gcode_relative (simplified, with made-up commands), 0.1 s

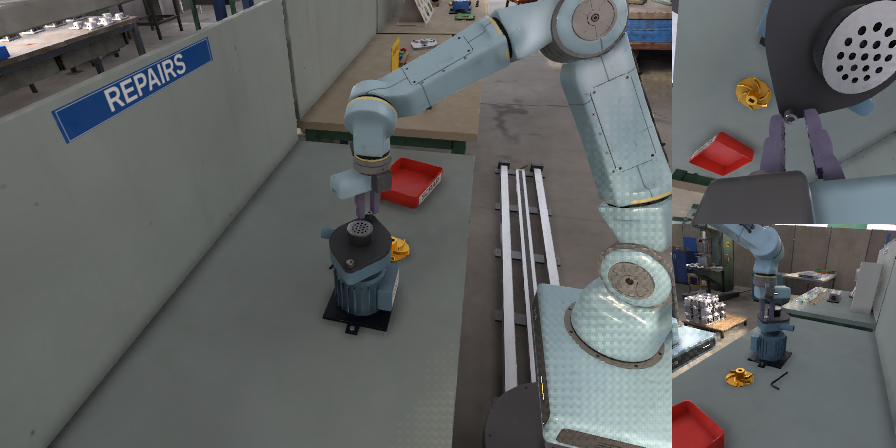R 536 -8 186, 0 1 -100, 71 71 1, 20. Camera 388 629 648, 26 -75 -61, -96 -29 -6

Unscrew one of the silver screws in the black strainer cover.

G91 G1 X-2.3 Y0.8 Z0.1 A0.0 B0.0 C-10.9 S25.7
